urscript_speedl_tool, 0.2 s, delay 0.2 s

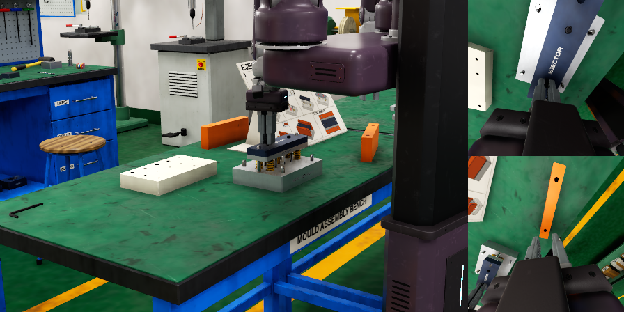R 375 308 1876, -1 100 0, 100 1 9, 26. L 77 372 1636, 1 100 0, 89 -1 -46, 9. Base. Camera 487, 0 25 97, 100 2 0

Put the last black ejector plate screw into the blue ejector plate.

speedl(in_tool([0.000, 0.000, 0.000, 0.00, 0.00, 0.00]), a=5) # right
rq_move(185) # right
speedl(in_tool([0.004, 0.001, 0.001, -0.02, -0.02, 2.16]), a=5) # left
rq_move(255) # left
set_base([0.000, 0.000, 0.00])
